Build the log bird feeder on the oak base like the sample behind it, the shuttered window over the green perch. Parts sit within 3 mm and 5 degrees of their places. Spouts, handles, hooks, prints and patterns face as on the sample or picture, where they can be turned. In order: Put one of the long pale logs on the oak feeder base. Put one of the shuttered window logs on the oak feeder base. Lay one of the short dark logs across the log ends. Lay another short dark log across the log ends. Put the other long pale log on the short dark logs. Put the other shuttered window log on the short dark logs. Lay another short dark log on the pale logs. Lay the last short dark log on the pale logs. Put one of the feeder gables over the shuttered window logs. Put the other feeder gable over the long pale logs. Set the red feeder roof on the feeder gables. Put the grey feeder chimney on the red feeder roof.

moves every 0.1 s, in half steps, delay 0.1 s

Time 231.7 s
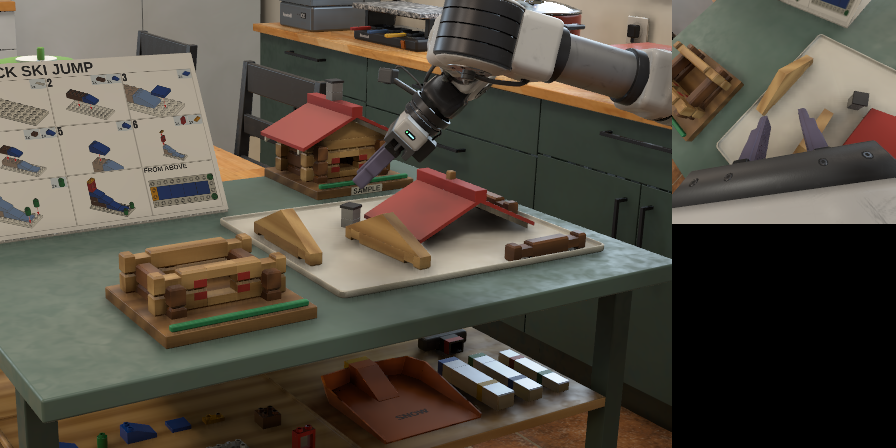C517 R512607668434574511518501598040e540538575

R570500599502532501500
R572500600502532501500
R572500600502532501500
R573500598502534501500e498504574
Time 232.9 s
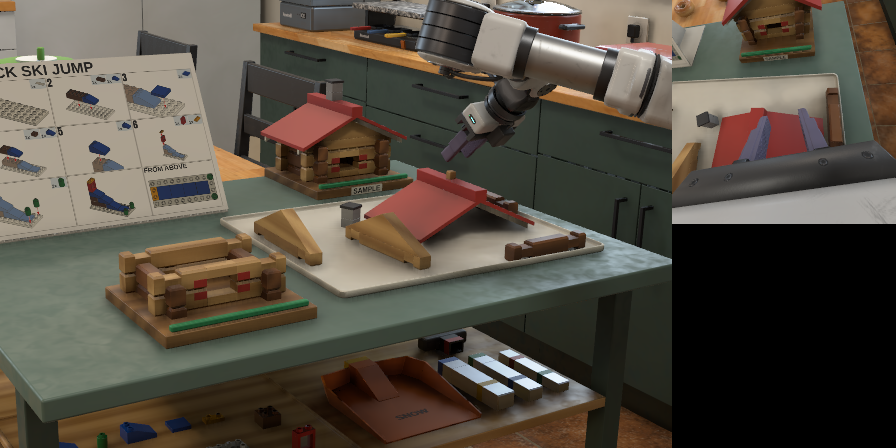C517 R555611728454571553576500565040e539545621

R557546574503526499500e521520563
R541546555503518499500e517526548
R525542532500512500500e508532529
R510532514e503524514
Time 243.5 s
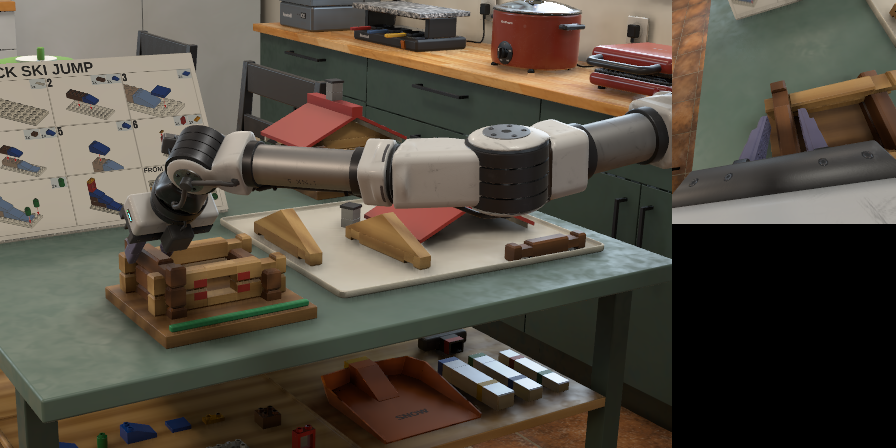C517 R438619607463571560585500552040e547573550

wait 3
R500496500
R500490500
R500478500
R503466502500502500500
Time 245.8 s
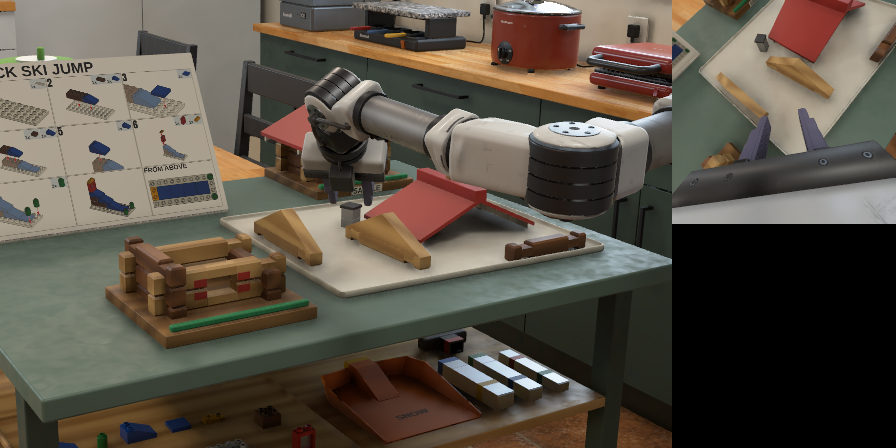C517 R510607639513573567598500480040e561569532

R614500549500534500500
R614500549500534500500
R615502547498534499500
R613506546498536499500
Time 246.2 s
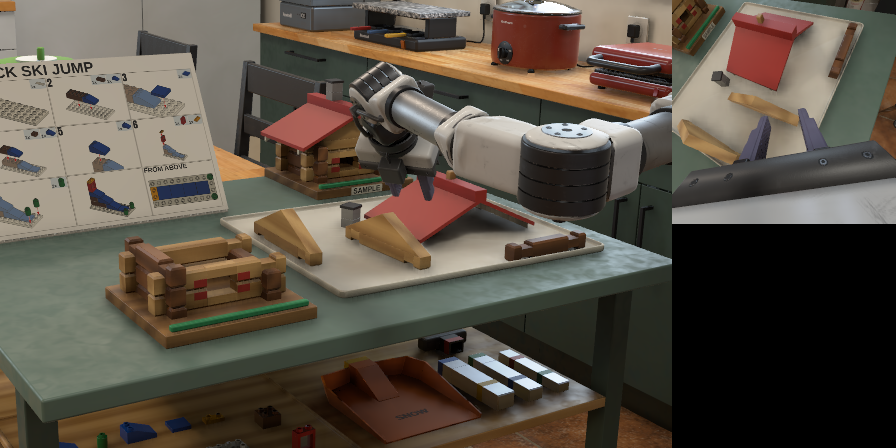C517 R533607649528574561591500458040e560569534

R612514548499534502500
R610520546499534502500
R609528545498534499500
R607538544498534499500
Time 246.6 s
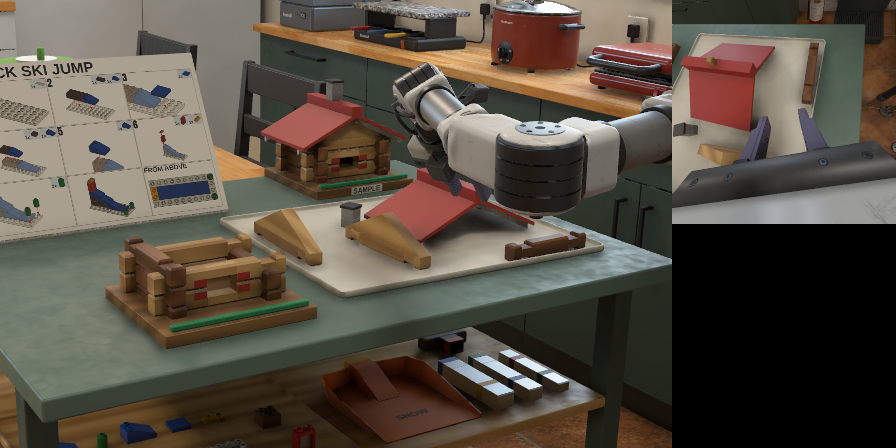C517 R556610659542575552578500437040e554570540

R605546543500532500500
R602548541499530502500
R591546536499526502500
R575542531500522500500
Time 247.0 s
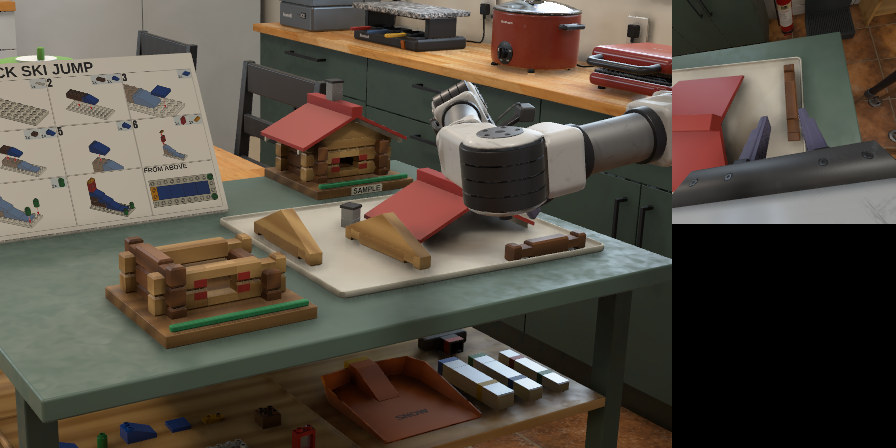C517 R579620668552576539560500420040e545575555

R549534519500516500500
R524524511
R507514504500502500500
hold
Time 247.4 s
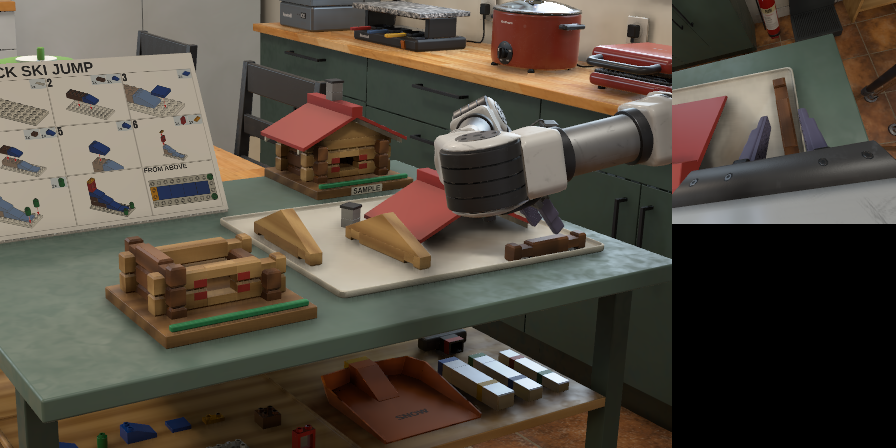C517 R586626671555575535554500416040e542577561

R500502500
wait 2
R500504500
R499510502
R499518502
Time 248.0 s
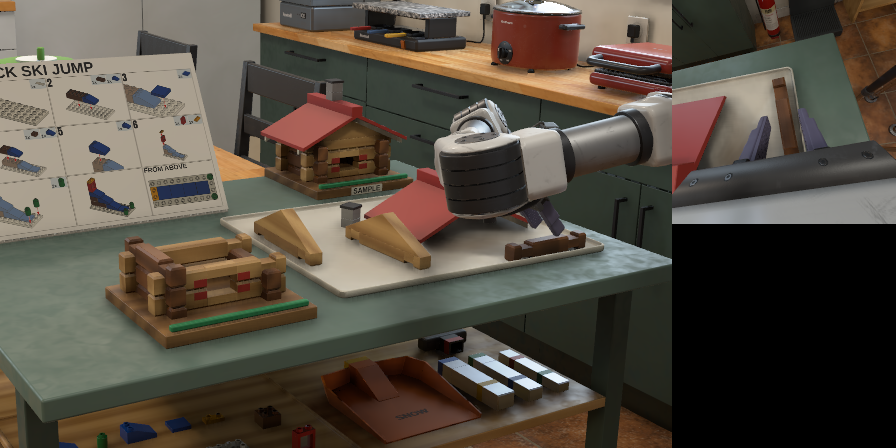C517 R586626671555575535554500416040e543578561

R500522500
R502526501
R500524500
R500520500
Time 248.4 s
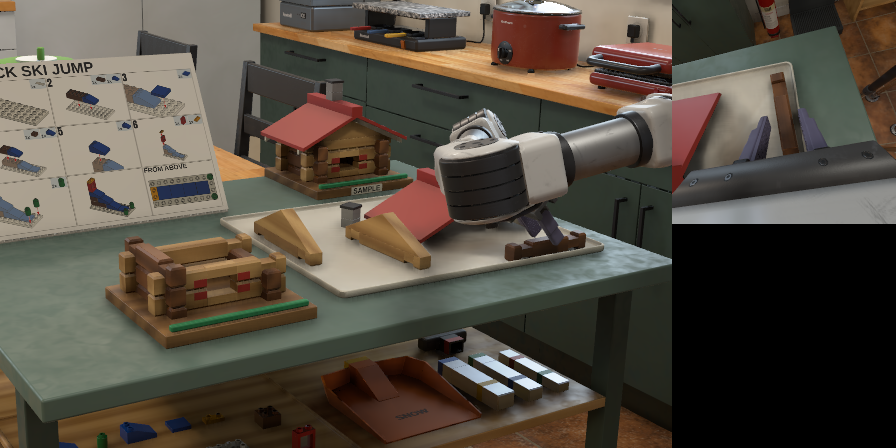C517 R586630671555575535554500416040e543580561

R500514500
hold
R500502500
hold
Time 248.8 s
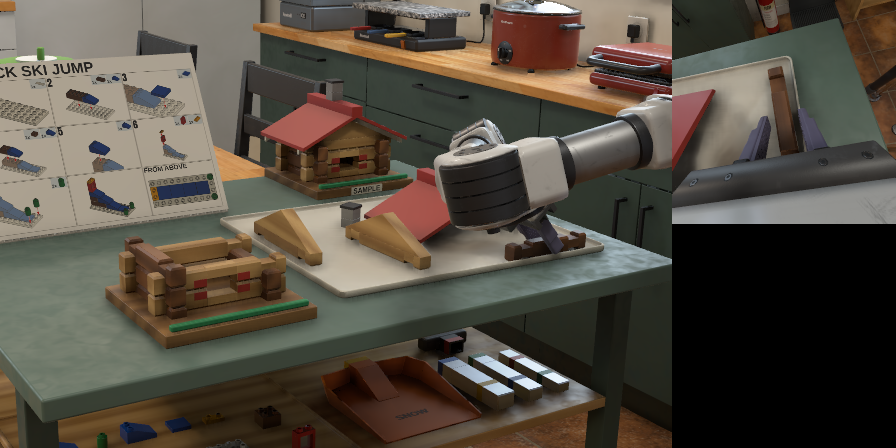C517 R586633671555575535554500416040e543581561

R498500499500500500460
hold
hold
hold
hold
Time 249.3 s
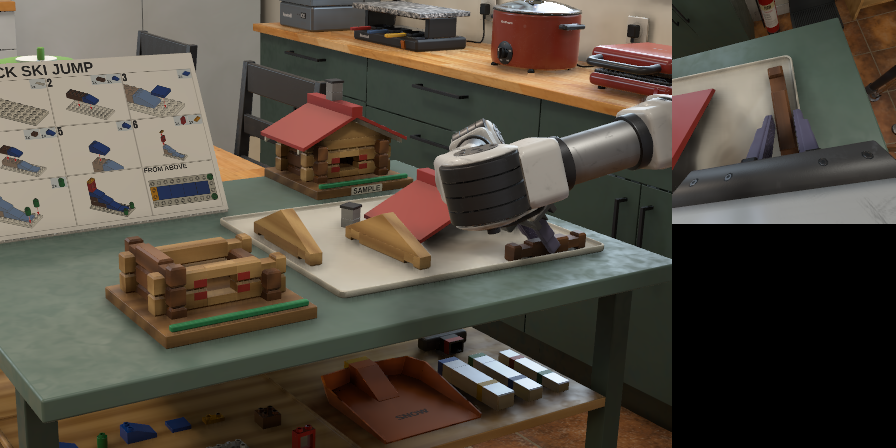C517 R586633671555575535554500416022e543581561

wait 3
R500498500
R498492499
R487478494500496500500
R471464489500490500500
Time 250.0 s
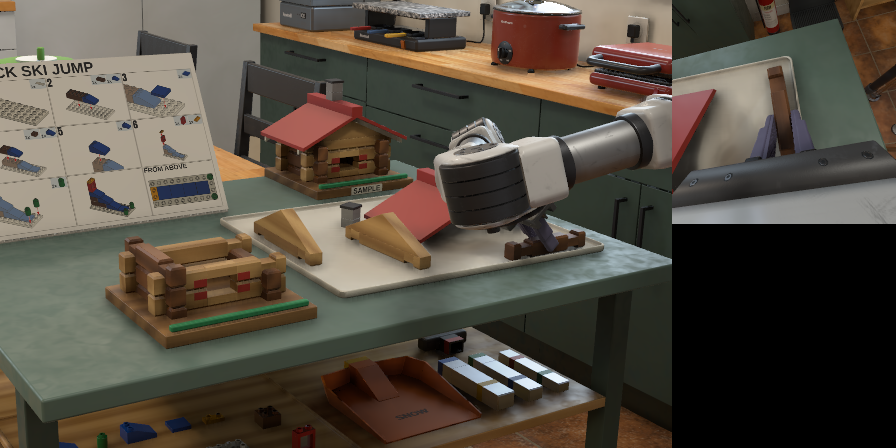C517 R586632671555575535554500416021e543581561

R451446481500480500500
R434434473500472500500
R422426467500468500500
R417426466500468500500
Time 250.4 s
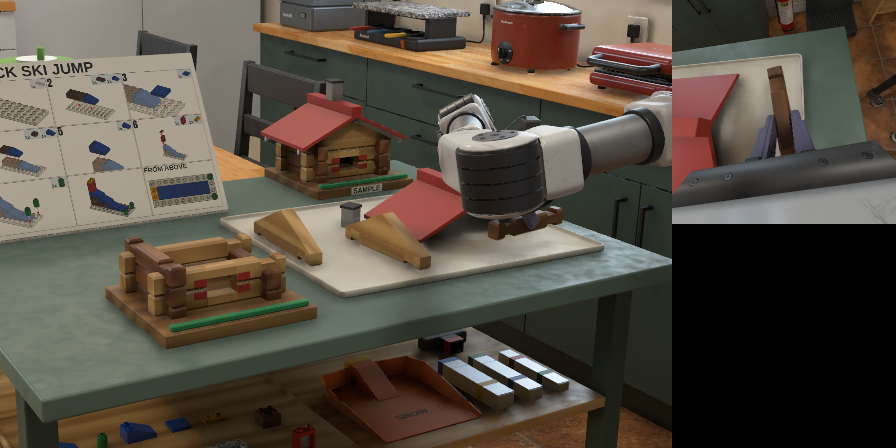C517 R573619666548576545569500427021e548573550

R414428467500468500500
R414432464500466500500
R409440461500464500500
R403452459500462500500
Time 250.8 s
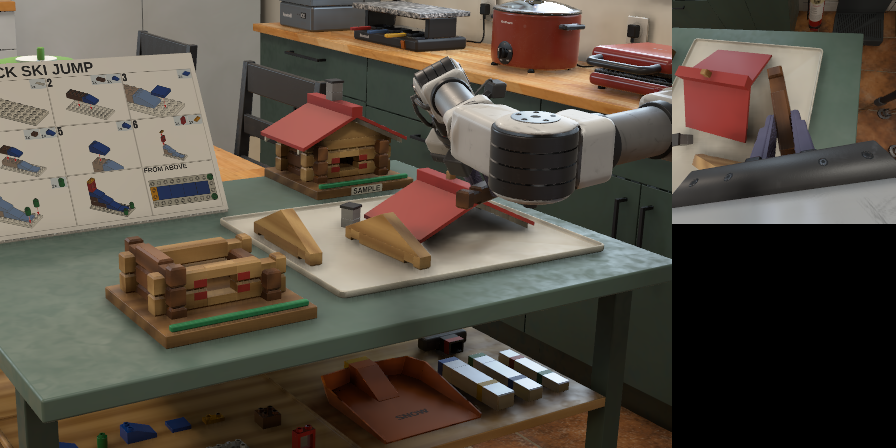C517 R557607660537576554582500443021e553567541

R398468459500462500500
R396484458500460500500e531484465
R396494458500460500500e528482471
R398498456500460500500
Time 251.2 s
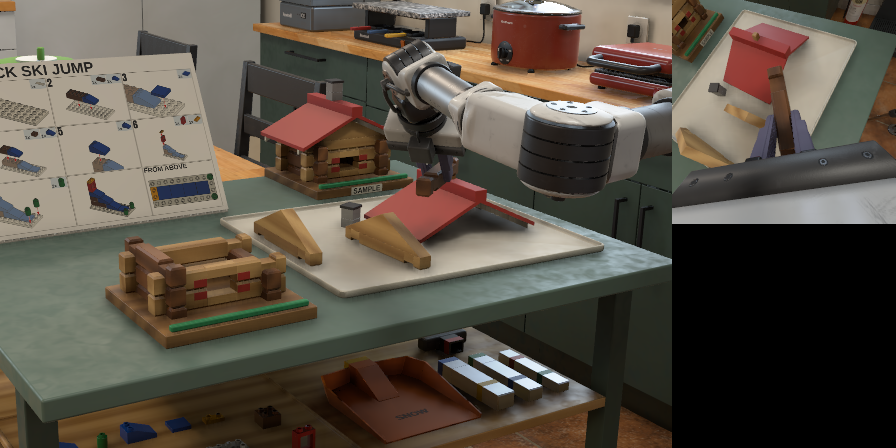C517 R537601651522576562594500467021e560563533

R398500456500460500500
R396500455499460502500
R396500455499460502500
R396498455502460501500
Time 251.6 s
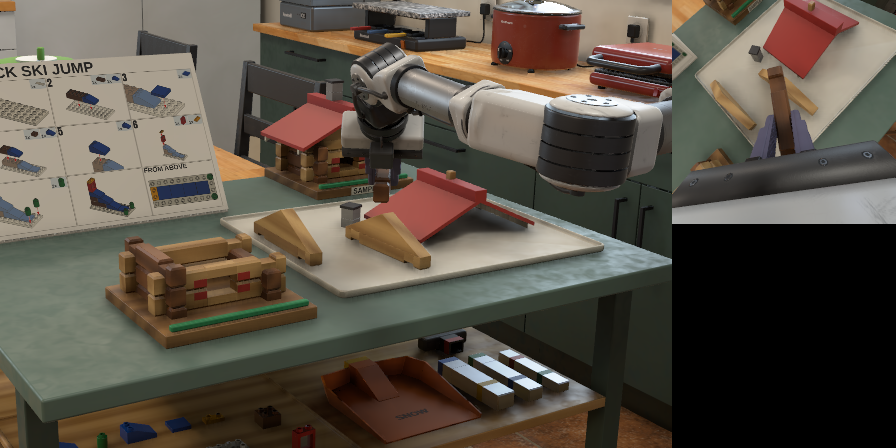C517 R516601642504576565600500494021e564561529

R397500453502460501500
R397500453500460500500
R397504453499460502500
R399506454499460502500
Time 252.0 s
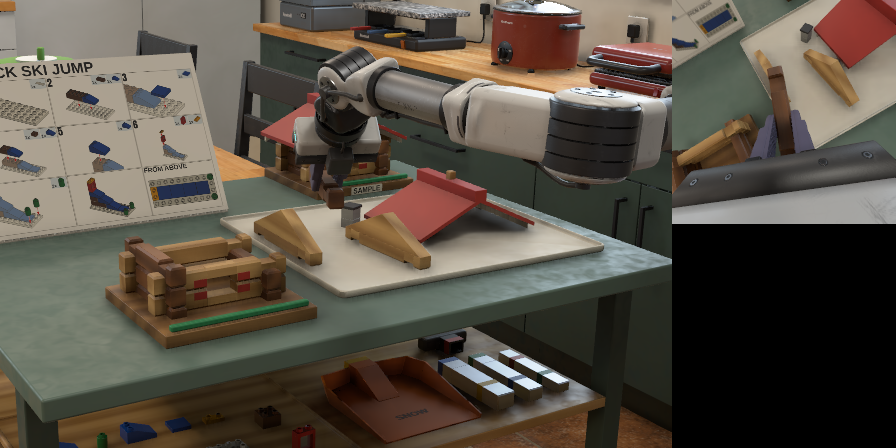C517 R495601632486576564597499522021e565559529

R401514454500462500500
R409522456500464500500
R427530466500472500500
R448532477499480502500
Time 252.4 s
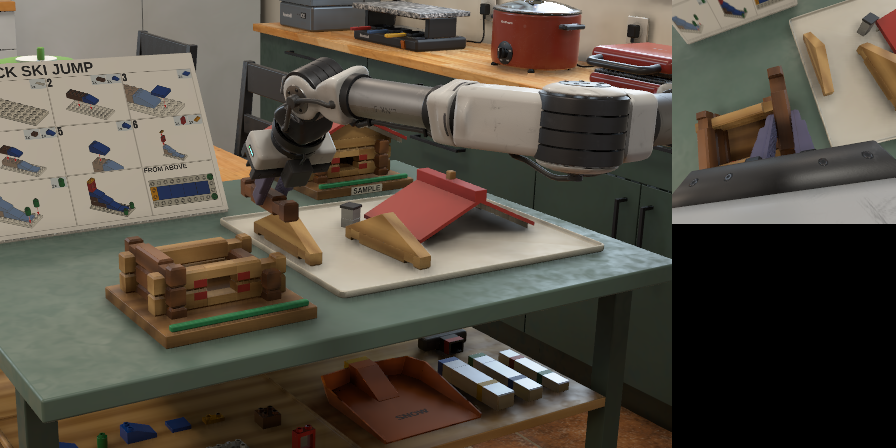C517 R476605623470576558589499546021e562557531

R473534487
R489532495500496500500
R498526499500498500500
R500520500
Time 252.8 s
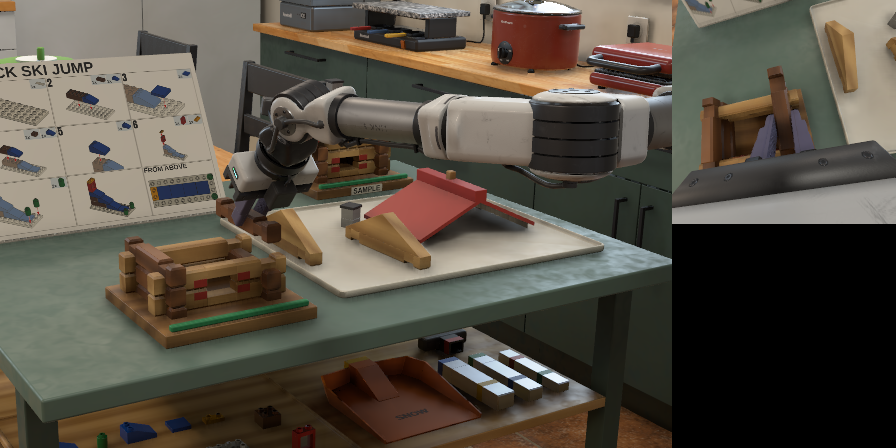C517 R470612621466576556585500552021e561560532

R502512501
R500506500
hold
R500500500
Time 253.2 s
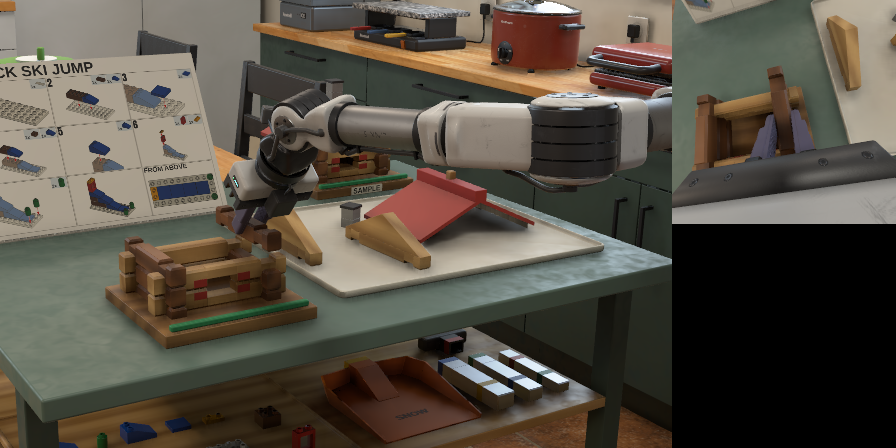C517 R470613621466576555585500553021e561560532

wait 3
R500504500
R502510501
R502514501
R502516501
R500516500
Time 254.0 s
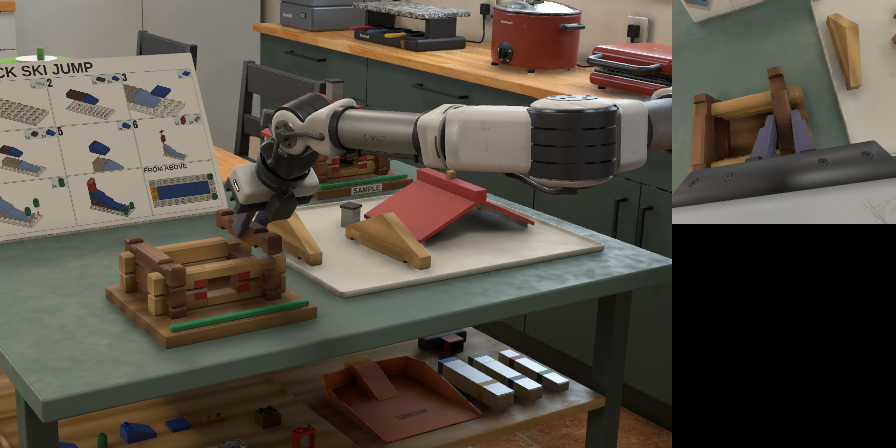C517 R471615621466576555585500553021e561561532

R500514500
R500512500
R500510500
R500508500
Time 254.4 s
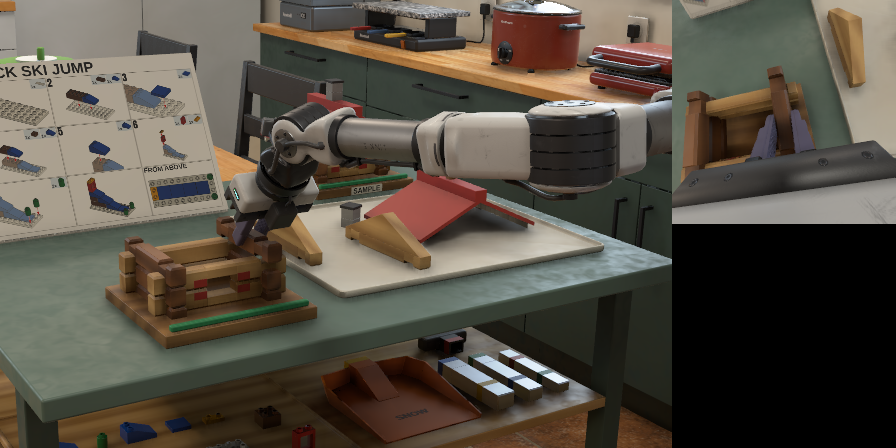C517 R471618621466576555585500553021e560562532

R500508500
R500506500
R500504500
hold
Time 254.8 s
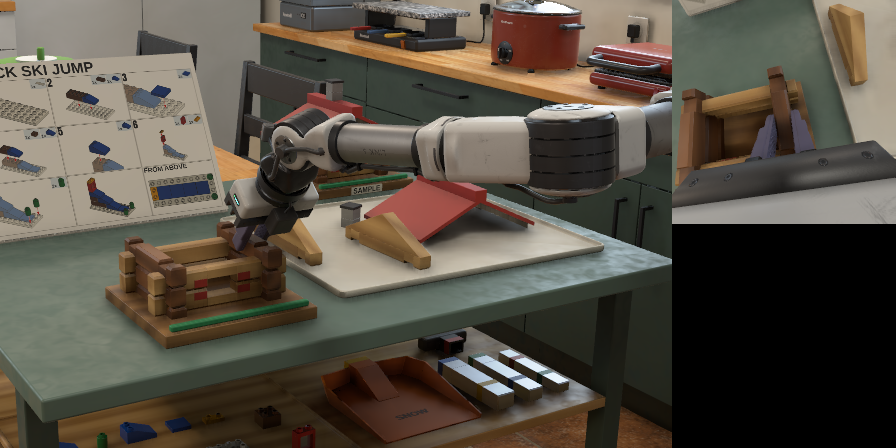C517 R471620621466576555585500553021e560563533

hold
hold
R500500500500500500519
hold
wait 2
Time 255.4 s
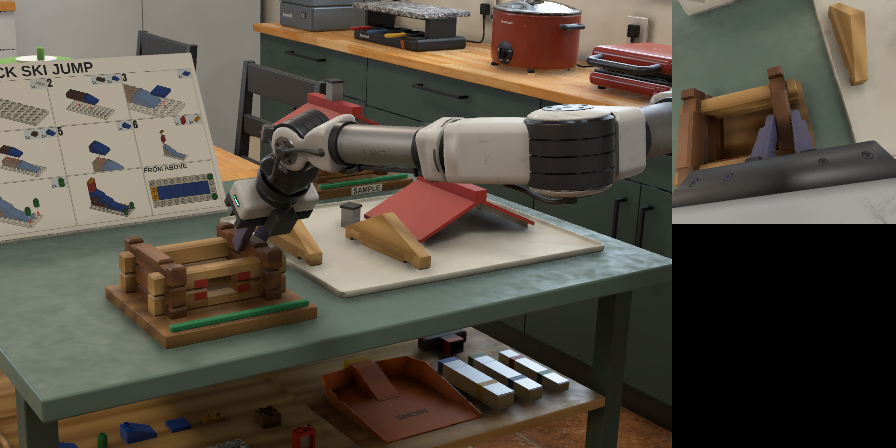C517 R471620621466576555585500553023e560563533

hold
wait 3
R500496500
R500490500
R500478500
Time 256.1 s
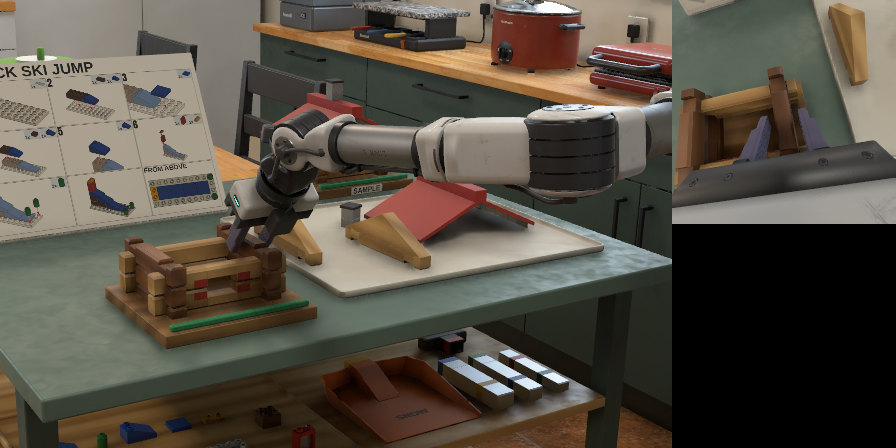C517 R471620621466576555585500553040e560563533

R501464503
R502454511
R507452526502502501500
R512462552503502502500
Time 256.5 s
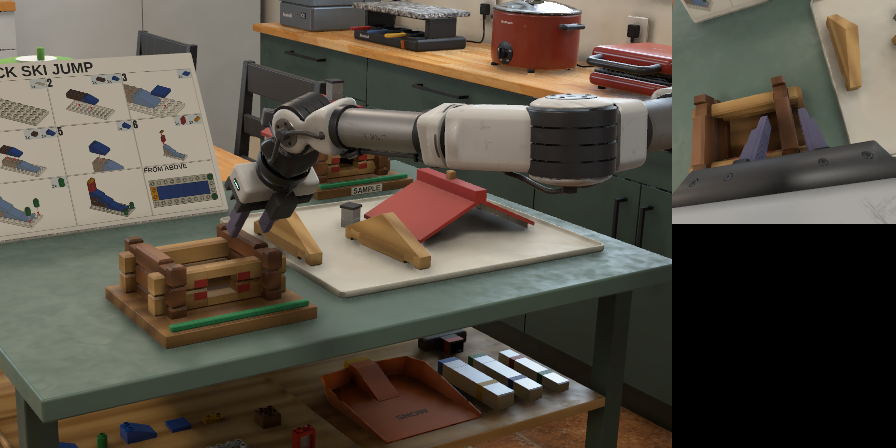C517 R471613622466576555585500553040e560560533

R517474575505502503500
R521488594505502503500
R523494605507502504500
R523500609507502504500
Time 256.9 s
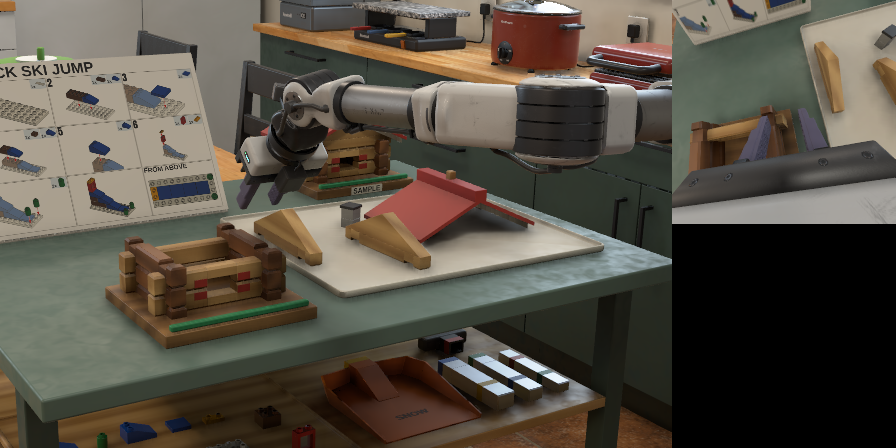C517 R474607635465574558586500551040e557556537

R525504610507502504500
R524512608507502504500
R523522605508502503500
R518530587508502503500
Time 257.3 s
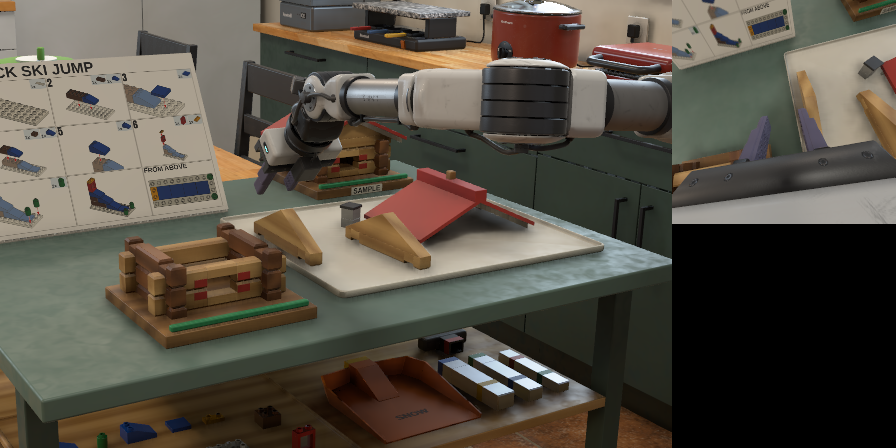C517 R478608657464570562586500550040e549553547

R515534566505502503500
R509532539
R504524519
R501516506
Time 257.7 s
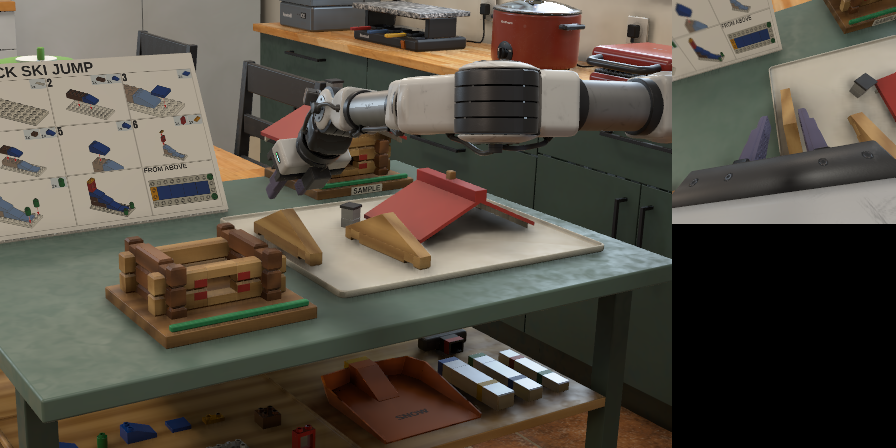C517 R481614672463567564587500549040e544556556

R502510501
R500504500
hold
hold
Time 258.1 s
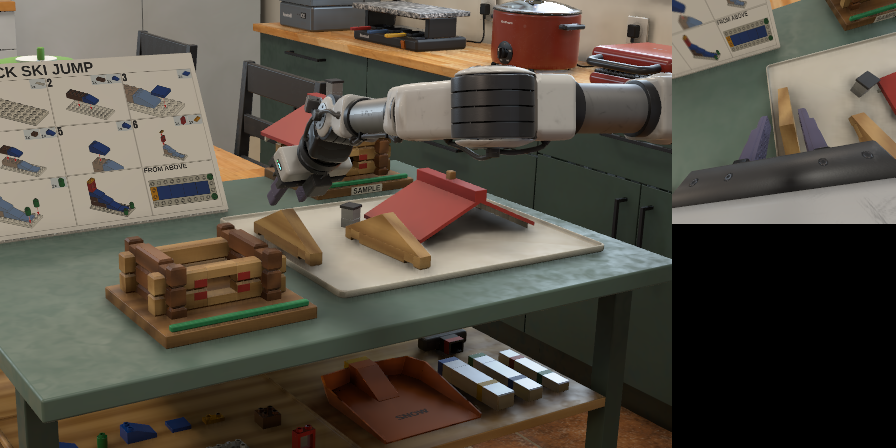C517 R482617673463567564587500549040e543557557

R500504500
R500512500
R499522502
R499528502
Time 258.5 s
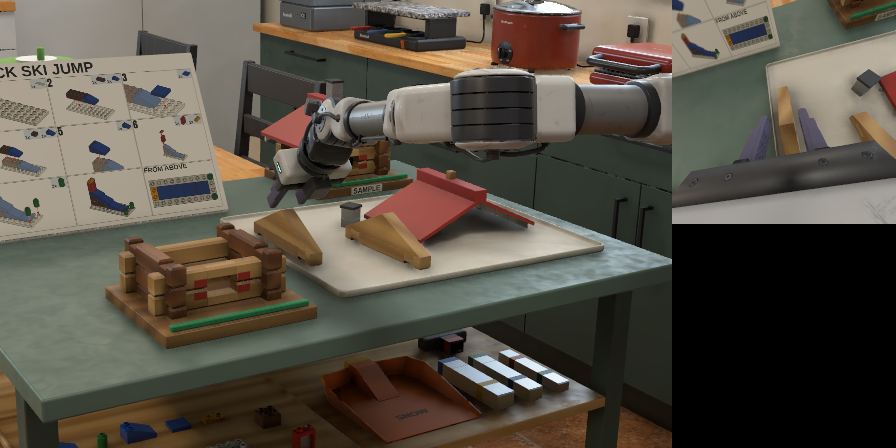C517 R482618673463567564587500549040e543558557

R500534500
R498536499
R500536500
R500532500
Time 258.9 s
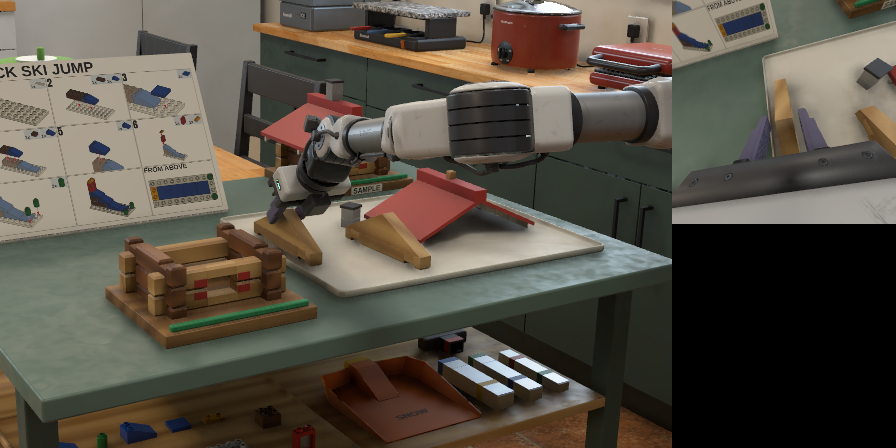C517 R481625673463567564587500549040e543562558

R500526500
R500518500
hold
hold
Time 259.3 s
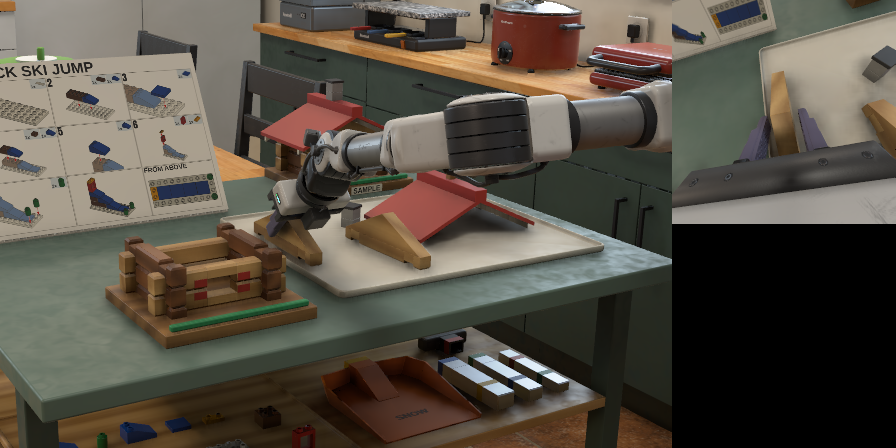C517 R481630673463567564587500549040e543565558

hold
R498500499500500500460
hold
R500500500
hold
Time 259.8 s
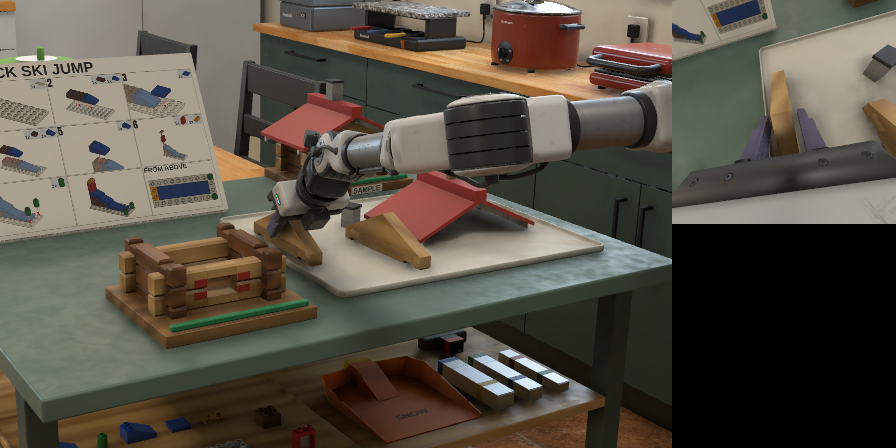C517 R481630673463567564587500549030e543565558

hold
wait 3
R500496500
R500492500
R500478500e500482496
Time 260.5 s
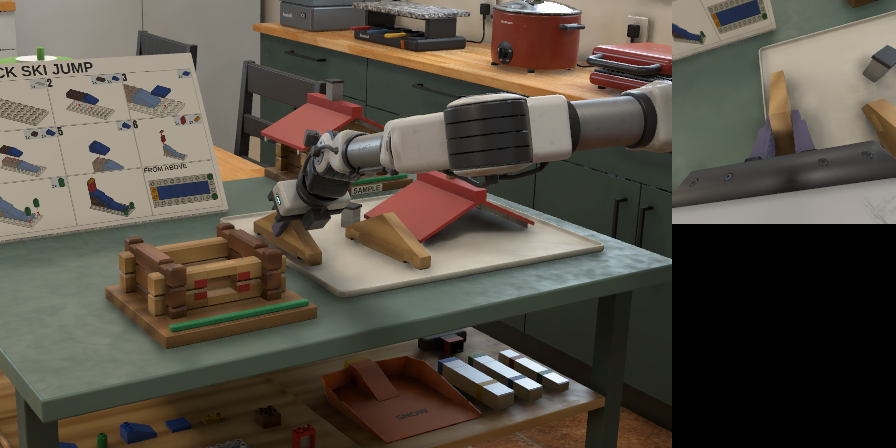C517 R481630673463567564587500549021e543565558

R499464497
R498444492502496501500
R496432483500490500500
R490420470500480500500
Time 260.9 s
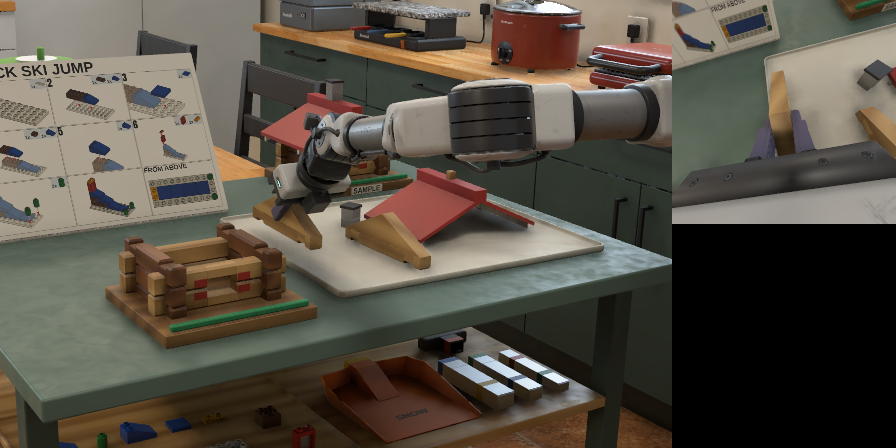C517 R481621672462567564586500551021e543561557

R485418457500472500500e519448474
R481424448500466500500e521450475
R478436441500462500500e521460475
R479456439500460500500e518478476
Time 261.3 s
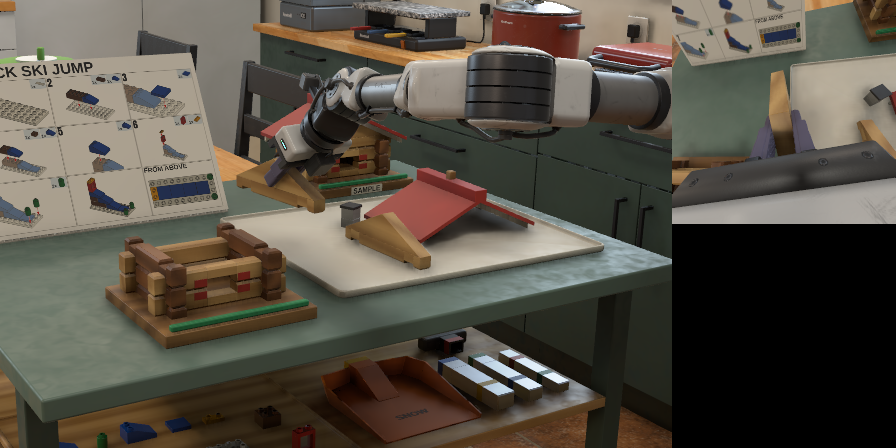C517 R478606663450567555574500567021e547551552

R479474439500460500500e515486481
R479490439500460500500
R479496439500460500500
R480500438500460500500
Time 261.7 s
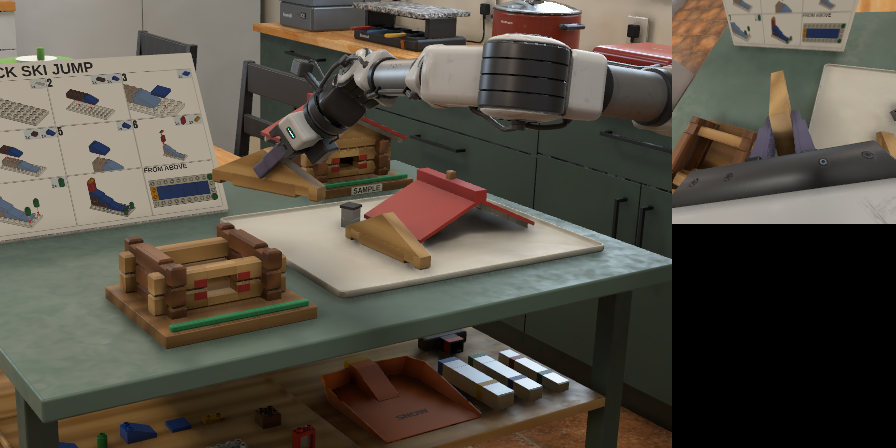C517 R473601649435567536549500587021e550548547

R481500436500460500500
R481502436500460500500
R480500438500460500500
R482500439500460500500e500490504
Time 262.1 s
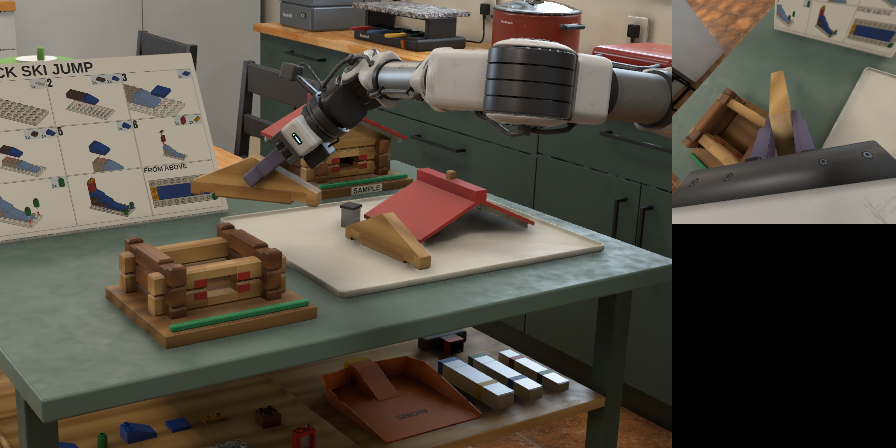C517 R470601637428567520527500596021e551548546

R483500437500460500500e500490504
R484500435500460500500
R484500435500460500500
R485500438498460499500
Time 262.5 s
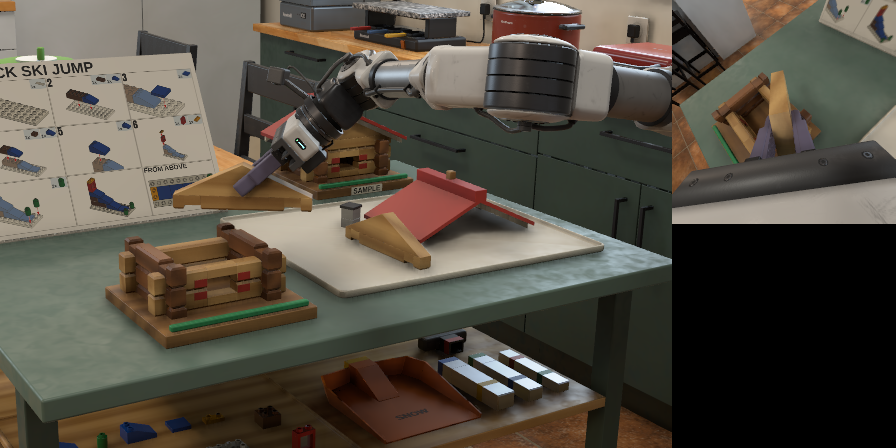C517 R466601623426567497495500600021e551547546

R485500438498460499500
R486500436500460500500
R486500436500460500500
R488500440500462500500
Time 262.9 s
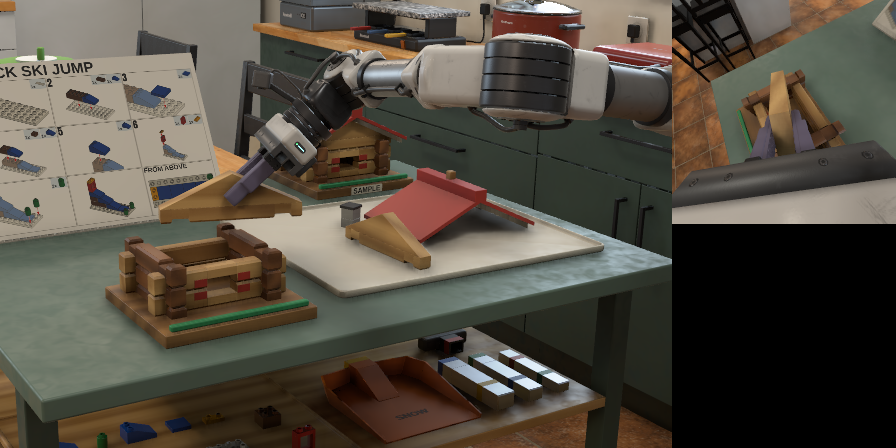C517 R464601612429567478471500596021e550547547

R489502446500464500500
R492508457500472500500
R494512468500480500500
R497516482
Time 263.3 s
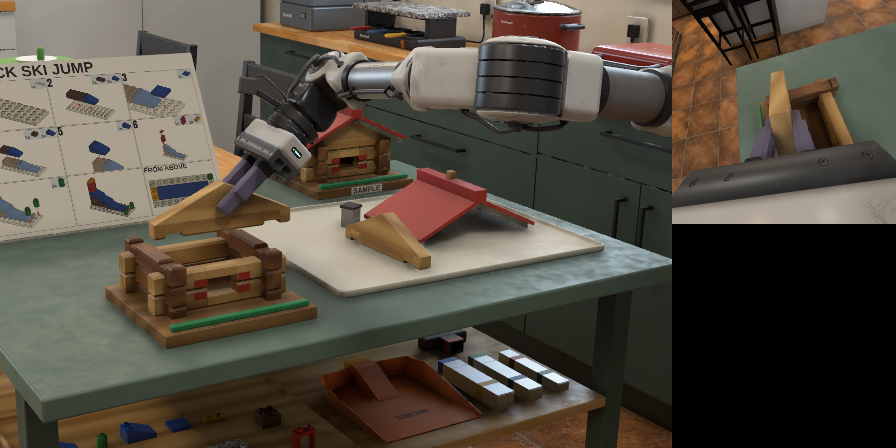C517 R462602602436567463450500587021e549548549

R498516492500496500500
R499514497
R500510500
R500508500
